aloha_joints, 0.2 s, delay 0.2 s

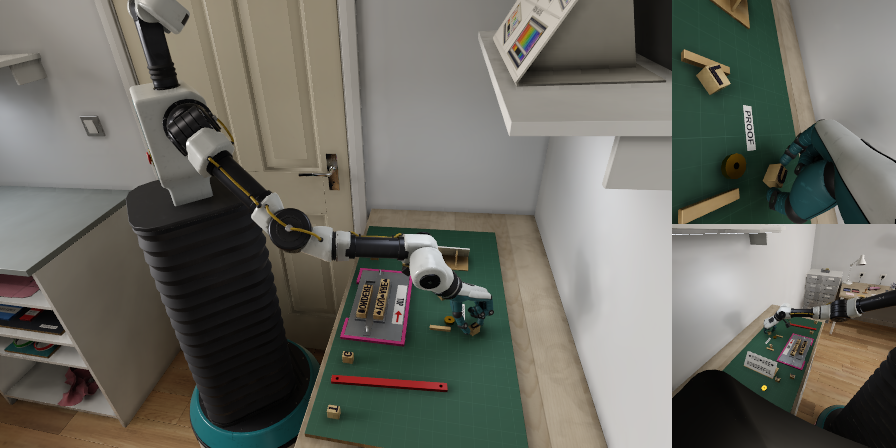R joints 25 45 48 50 -43 -46, 470 -675 36, 4 -34 -94, 99 11 0, 17, tips 15 24 124, 15 69 125, 6 43 74, -9 40 66, -21 39 60. Torso joints 459. Base. Camera -93 -1199 789, 34 78 -52, 89 -45 -9
[0.436, 0.792, 0.844, 0.876, -0.749, -0.805, 0.18, 0.015, 0.024, 0.124, 0.015, 0.069, 0.125, 0.006, 0.043, 0.074, -0.009, 0.040, 0.066, -0.021, 0.039, 0.060, 0.459, 0.000, 0.000, 0.000]

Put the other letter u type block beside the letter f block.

[0.416, 0.797, 0.868, 0.876, -0.750, -0.787, 0.17, 0.015, 0.026, 0.124, 0.015, 0.067, 0.125, 0.006, 0.043, 0.074, -0.009, 0.040, 0.066, -0.021, 0.039, 0.059, 0.459, 0.000, 0.000, 0.000]
